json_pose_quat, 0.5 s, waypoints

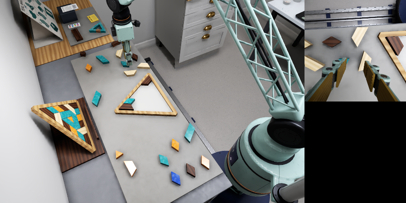R 816 -275 105, -1 1 -100, -55 84 2, 50. Base. Camera 401 526 926, 19 -55 -81, -95 -31 -1
{"arm": {"position": [0.816, -0.275, 0.105], "rotation": [0.005, 0.286, -0.958, -0.007], "gripper": 0.050}, "base": [0.000, 0.000, 0.000]}

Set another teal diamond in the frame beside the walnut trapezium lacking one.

{"arm": {"position": [0.867, -0.300, 0.080], "rotation": [0.000, 0.130, -0.992, 0.000]}}
